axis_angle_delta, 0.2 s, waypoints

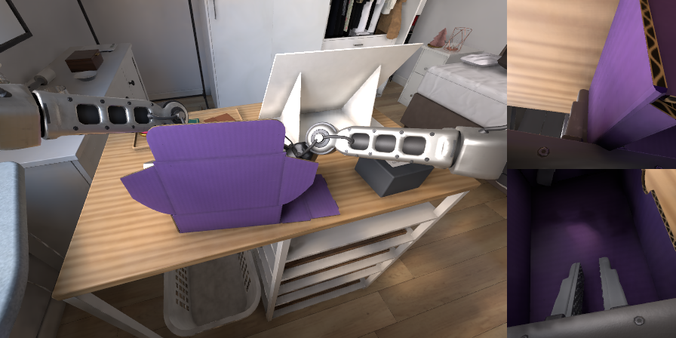R 450 -55 838, 3 69 -72, 100 -2 2, 20. L 410 109 843, -56 2 -83, -3 -100 0, 9. Base. Head -8 44. Camera 116 -12 1242, 72 -10 -69, -14 -99 0

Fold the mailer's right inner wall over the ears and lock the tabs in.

right position: -0.4 0.1 -1.7; rotation: -0.24 0.97 0.02 1.2; gripper: 2.0
left position: -0.1 0.0 -2.0; rotation: 0.06 1.00 0.05 2.5; gripper: 0.6
base: 0.0 0.0 0.0
head: 0.0 -0.1
